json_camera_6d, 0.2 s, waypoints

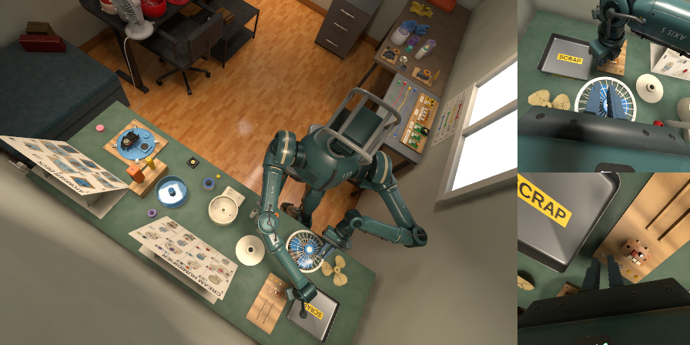R 148 538 1148, -18 39 91, -94 21 -27, 15. L 268 345 1058, -51 78 35, -82 -56 6, 13. Base. Camera 1273, 18 -38 -91
{"right": {"position": [0.148, 0.538, 1.148], "rotation": [0.293, 0.899, -0.326, -0.940, 0.208, -0.272], "gripper": 0.015}, "left": {"position": [0.268, 0.345, 1.058], "rotation": [-0.250, 0.258, -0.933, -0.823, -0.565, 0.064], "gripper": 0.013}, "base": [0.000, 0.000, 0.000]}

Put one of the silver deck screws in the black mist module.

{"right": {"position": [0.146, 0.544, 1.160], "rotation": [0.293, 0.898, -0.328, -0.940, 0.207, -0.272], "gripper": 0.015}, "left": {"position": [0.268, 0.345, 1.058], "rotation": [-0.250, 0.258, -0.933, -0.823, -0.565, 0.064], "gripper": 0.013}, "base": [0.000, 0.000, 0.000]}
